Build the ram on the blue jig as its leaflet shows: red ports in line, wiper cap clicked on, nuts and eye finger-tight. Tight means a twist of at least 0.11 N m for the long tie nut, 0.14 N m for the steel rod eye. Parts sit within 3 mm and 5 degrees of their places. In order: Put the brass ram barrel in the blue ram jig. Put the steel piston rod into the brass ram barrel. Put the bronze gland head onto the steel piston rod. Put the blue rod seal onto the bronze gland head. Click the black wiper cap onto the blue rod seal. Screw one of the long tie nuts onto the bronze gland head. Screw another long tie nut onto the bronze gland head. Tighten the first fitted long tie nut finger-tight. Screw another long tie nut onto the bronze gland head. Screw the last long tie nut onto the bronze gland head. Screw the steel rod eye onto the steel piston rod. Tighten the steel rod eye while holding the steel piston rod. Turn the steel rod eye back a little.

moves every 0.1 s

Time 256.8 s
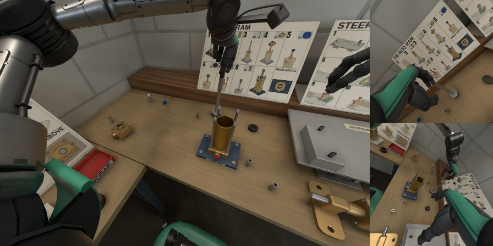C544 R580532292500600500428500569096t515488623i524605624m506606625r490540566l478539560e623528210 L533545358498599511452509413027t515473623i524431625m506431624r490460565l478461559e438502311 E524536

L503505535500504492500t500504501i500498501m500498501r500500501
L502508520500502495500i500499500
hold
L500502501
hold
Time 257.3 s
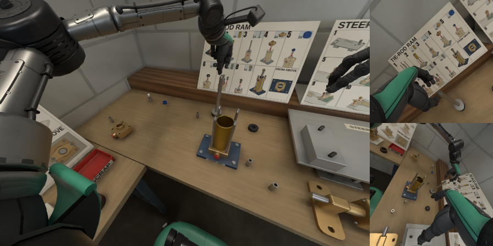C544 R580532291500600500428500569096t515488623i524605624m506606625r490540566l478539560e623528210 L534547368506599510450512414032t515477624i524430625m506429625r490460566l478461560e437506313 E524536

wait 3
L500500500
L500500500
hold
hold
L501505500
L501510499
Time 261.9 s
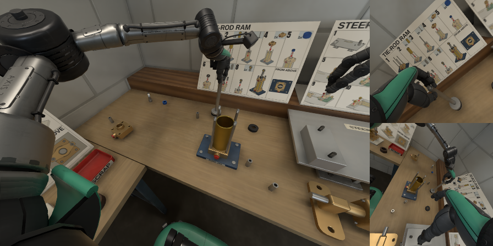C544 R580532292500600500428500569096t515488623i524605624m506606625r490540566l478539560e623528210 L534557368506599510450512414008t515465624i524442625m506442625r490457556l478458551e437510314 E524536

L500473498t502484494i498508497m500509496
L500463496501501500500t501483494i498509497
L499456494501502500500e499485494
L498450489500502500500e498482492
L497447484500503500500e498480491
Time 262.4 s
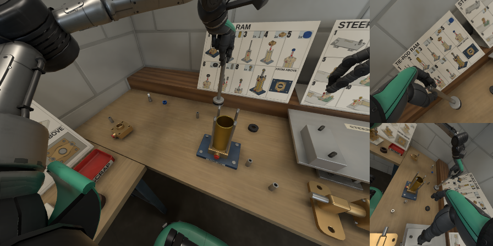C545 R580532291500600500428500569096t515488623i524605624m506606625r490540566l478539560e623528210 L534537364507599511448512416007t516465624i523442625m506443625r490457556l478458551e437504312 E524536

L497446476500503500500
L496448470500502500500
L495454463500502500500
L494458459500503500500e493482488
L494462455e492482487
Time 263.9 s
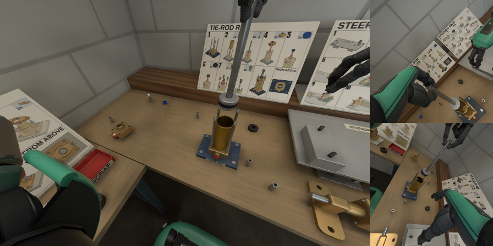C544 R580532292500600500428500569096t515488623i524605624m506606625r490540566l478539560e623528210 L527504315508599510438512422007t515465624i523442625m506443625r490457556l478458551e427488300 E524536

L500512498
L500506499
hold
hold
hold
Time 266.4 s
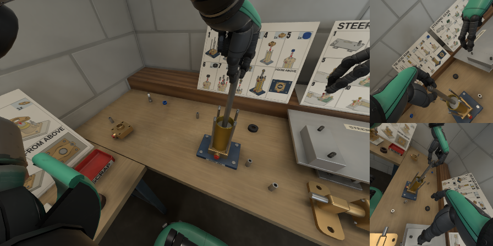C544 R580532292500600500428500569096t515488623i524605624m506606625r490540566l478539560e623528210 L527532315508599509438512422007t515465624i523443625m506443625r490457556l478458551e423495303 E524536

L499531500e498510505
L500529499e499509505
L500524499e499507504
L500516499e500505503
L499511499e499504502
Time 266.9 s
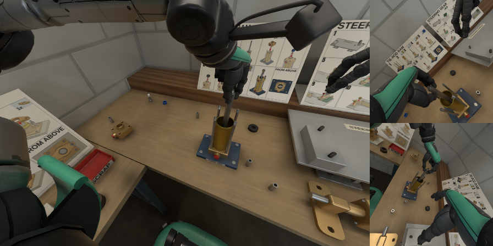C544 R580532292500600500428500569096t515488623i524605624m506606625r490540566l478539560e623528210 L527544315508599510438512422007t515465624i523443625m506443625r490457556l478458551e423499306 E524536

L500507499e500503502
L500504500e500501501
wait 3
Lt500487496i499506498m500506498
L500499500t500496499i500502499m500502499
Lt500501500i500499500m500499500
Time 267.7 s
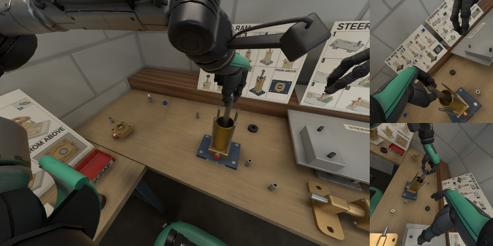C544 R580532292500600500428500569096t515488623i524605624m506606625r490540566l478539560e623528210 L527546315508599510438512422009t515466624i524442625m506442626r490457556l478458551e423500306 E524536

L500499499t500501500i500499500
Lt500502500i499498500m500498500
Lt500502500i500498500m500498500
Lt500505500i500494500m500493500r500501501l500501501
Lt500507500i500492500m500490499r500501502l500500503
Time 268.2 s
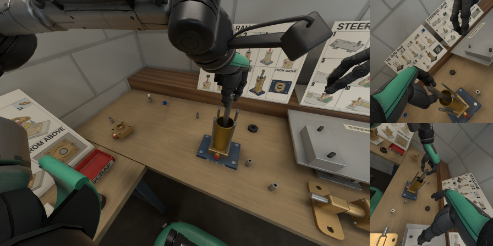C544 R580532292500600500428500569096t515488623i524605624m506606625r490540566l478539560e623528210 L527546315508599510438512422019t514470624i524437625m506436626r490458556l478458552e423500306 E524536

Lr500502506l500501504
Lm500497500r500501504l501502506
L500495500l501502503
L500486500r500502503l501500502
L499477500500501500500t501504500i500496500m500496500r500502503l500500502
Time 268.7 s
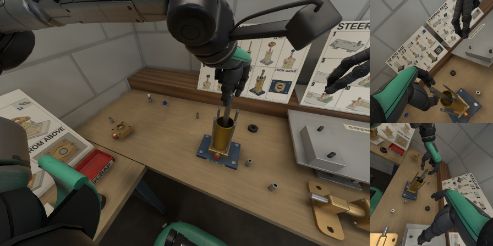C544 R580532292500600500428500569096t515488623i524605624m506606625r490540566l478539560e623528210 L527542315508599510438512423029t514475624i523432625m506431625r490460563l478460557e423500306 E524536

L496474500500503500500t501510500i500490500m500491500r500501503
L488478503500504500500t500515500i500485500m500486500
L473489508500506500500t500517500i500484500m500484500r500499501l501501501
L458501513500511501500t500517500i500483500m500483500r500499501e454525484
L448511516500519502500t500515500i500486500m500485500r500499501
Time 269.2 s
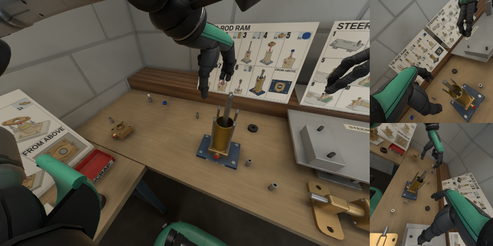C544 R580532292500600500428500569096t515488623i524605624m506606625r490540566l478539560e623528210 L515536319508599508428512431075t515498625i523408626m506408626r490460565l479461560e411504302 E524536

L443517517500526503500
L440522518500528503500
L439525518500527503500i500499500
L440526518500525503500
L440527518500524503500
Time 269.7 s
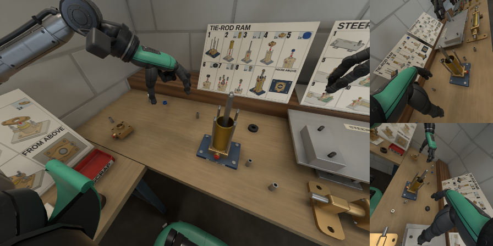C544 R580532292500600500428500569096t515488623i524605624m506606625r490540566l478539560e623528210 L485548327507600504405508471088t515505624i524402625m506401625r490460566l479461560e388527285 E524536

L440527518500522503500
L439528518500522503500
L440529518500522503500
L441530518500523503500
L441530517500525504500
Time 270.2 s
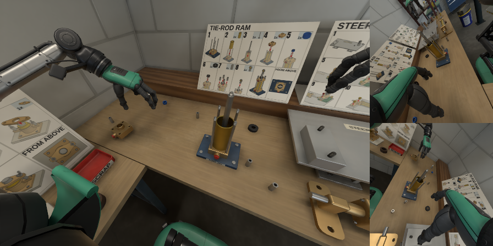C544 R580532292500600500428500569096t515488623i524605624m506606625r490540566l478539560e623528210 L454563336506600502401505510088t515505624i524402626m506401625r490460566l479461560e382534274 E524536

L441531517500527504500
L443532517500530505500
L445534517500528504500
L448536516500521504500
L455536513499513503500
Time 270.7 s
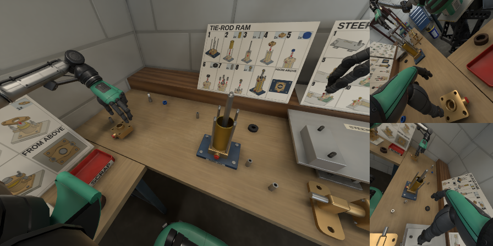C544 R580532292500600500428500569096t515488623i524605624m506606625r490540566l478539560e623528210 L426580344502600500413502550088t515505624i524402626m506401625r490460566l479461560e384533279 E524536

L470530509500508503500
L484522505500506502500
L494511503
L499504501
hold
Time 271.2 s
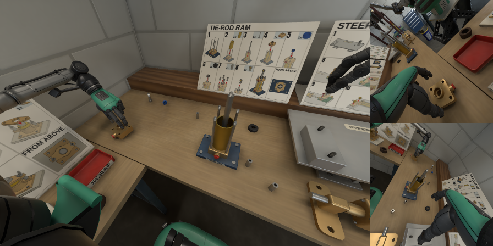C544 R580532292500600500428500569096t515488623i524605624m506606625r490540566l478539560e623528210 L420588346501600500417501556088t515505624i524402626m506401625r490460566l479461560e386533283 E524536

hold
L501504500500500501500
L501510501
L501515501501500501500
L501517500501500501500
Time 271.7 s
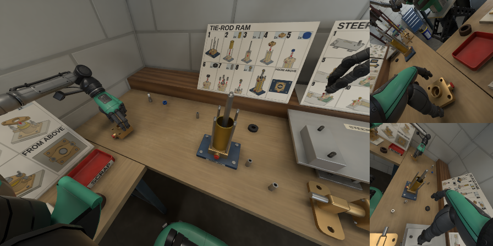C544 R580532292500600500428500569096t515488623i524605624m506606625r490540566l478539560e623528210 L420592346500600500417500556088t515505624i524402626m506401625r490460566l479461560e386533283 E524536

L501517500
L501516500
L500515500
L500512500
L500507500
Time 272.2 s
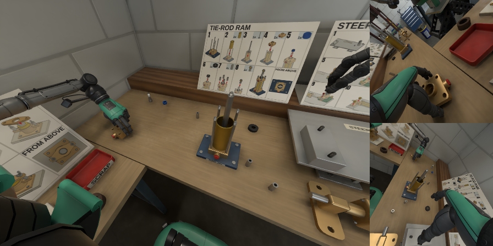C544 R580532292500600500428500569096t515488623i524605624m506606625r490540566l478539560e623528210 L420600346499600500417499556088t515505624i524402626m506401625r490460566l479461560e387534284 E524536

hold
hold
Lt500498500i500502500m500503500
Lt500495500i500505500m500505500
Lm500505500
Lt500496500i500504500m500505500
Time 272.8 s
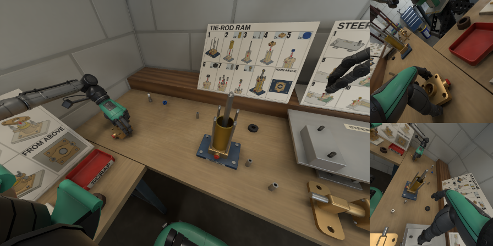C544 R580532292500600500428500569096t515488623i524605624m506606625r490540566l478539560e623528210 L420600346499600501417499556078t515500625i523407626m506407625r490460566l479461560e387534284 E524536

Lt500496500i500504500m500505500
Lt500496500i500504500m500505500
Lt500496500i500504500m500505500
Lt500496500i500504500m500505500
Lt500501500i500504500m501500500
Lt500492500m500504499
Lt501473498i499511500m500512498r500500498l500499498
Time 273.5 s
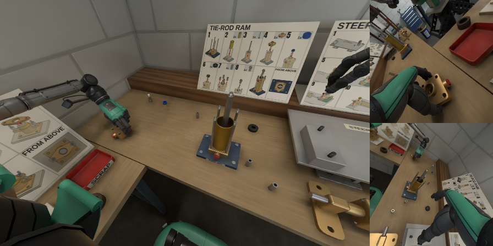C544 R580532292500600500428500569096t515488623i524605624m506606625r490540566l478539560e623528210 L420600346499600501417499556068t515496624i524413625m506412625r490460566l479461560e387534284 E524536

Lt503456492i499520499m499521496r500500497l501500497
Lt503453490i499523498m499523495r500500497l501500497
Lt504453489i499525497m499525495r500500497l501500497
Lt504453488r500500497
Li498524497r500500497l500500498
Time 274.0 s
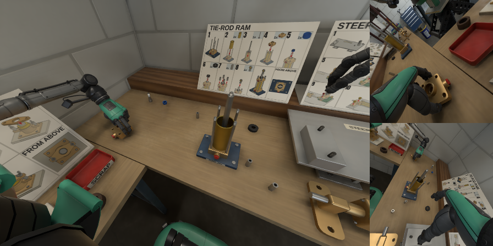C544 R580532292500600500428500569096t515488623i524605624m506606625r490540566l478539560e623528210 L420600346499600501417499556066t515494625i524413626m506413625r490460561l479461555e387534284 E524536

Lr500499497l500500498
hold
Lr500499498l500499498
hold
L501500499
Lr499499499l500499499
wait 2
L500494500t504452488r500499499l500499499
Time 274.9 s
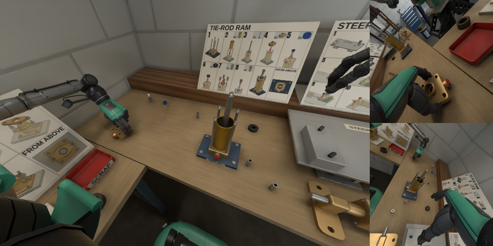C544 R580532292500600500428500569096t515488623i524605624m506606625r490540566l478539560e623528210 L420600346499600501417499556066t515494624i523414626m506414625r490458557l478459552e387534284 E524536

L502486499
L508475498
L516465495
L528455491500499500500
L537452488
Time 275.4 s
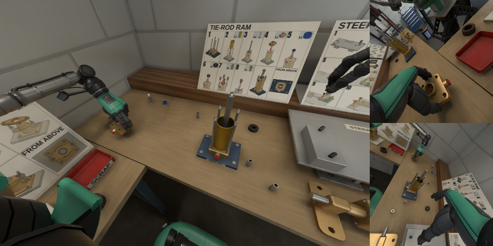C545 R580532292500600500428500569096t515488623i524605624m506606625r490540566l478539560e623528210 L426589344499600500417499555066t516494625i523414626m506414626r490458556l478458551e386533282 E524536

L544454487500498500500
L546459486500497500500
L547461486
L547461486500498499500
L548462486500497499500
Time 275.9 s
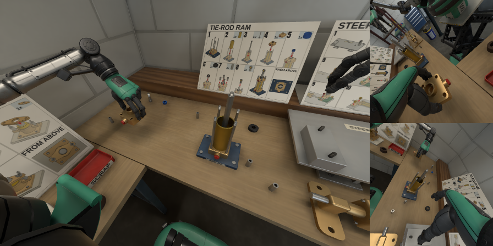C544 R580532292500600500428500569096t515488623i524605624m506606625r490540566l478539560e623528210 L449570338499600501415498552066t516494625i523414626m506414626r490458556l478458551e387531284 E524536

L548462485
L549462485500498499500e512489518
L548463485500498500500e515487519
L548464485500498500500e517484520
Re500499500 L548464485499498500500e520483520
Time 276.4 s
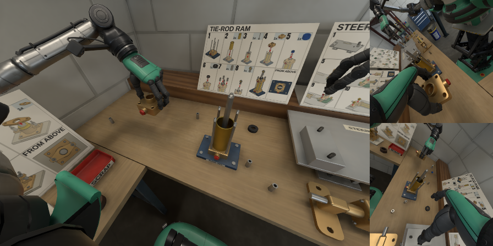C544 R580533292500600500428500569096t515488623i524605624m506606625r490540566l478539560e623528210 L473554331498600501413498549066t516494625i523414626m506414626r490458556l478458551e394526293 E524536

L549463485500498499500e523482521
L549465485500498499500e525481520
L550464485500498499500e527480519
L549465485500497500500t502452488m500524494r500499500e531476518
L549467484500497500500e534477517
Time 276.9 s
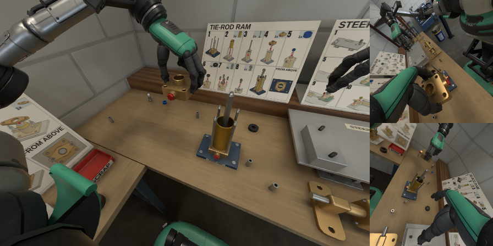C545 R580532291500600500428500569096t515488623i524605624m506606625r490540566l478539560e623527209 L498537324498600500411498546066t515494625i523414626m506413626r490457556l478458551e408515303 E524536

L550468484500497499500e536477515
L551473484500497499500e537480513
L550478485e537480510
L542488487501498500500e531485507
L531498490e521491504
